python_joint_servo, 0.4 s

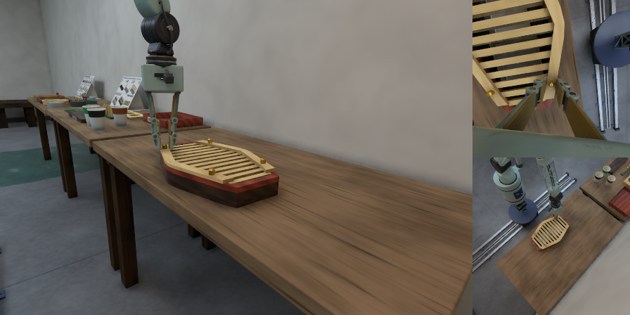R joints -6 40 120 0 19 116, 679 66 91, 0 0 -100, -93 36 0, 26. Torso joints 144. Camera 273 -741 307, 64 71 -29, 75 -66 4
arm.servo_j([-0.101, 0.704, 2.102, 0.007, 0.334, 2.031])
arm.gripper.move(0.026)
torso.move(0.144)

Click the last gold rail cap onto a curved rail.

arm.servo_j([-0.101, 0.690, 2.103, 0.006, 0.346, 2.033])
